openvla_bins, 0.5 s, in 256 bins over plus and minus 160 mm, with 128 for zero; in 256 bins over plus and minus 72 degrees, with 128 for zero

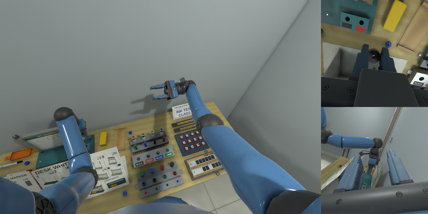R -33 -73 702, -90 19 -39, -25 -96 10, 45. L -474 159 831, -8 55 83, 94 -25 25, 22. Base. Head 0 52. Camera 998, 0 -62 -78

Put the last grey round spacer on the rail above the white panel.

128 128 128 128 128 128 121 112 83 109 131 112 105 37 128 128 128 128 128
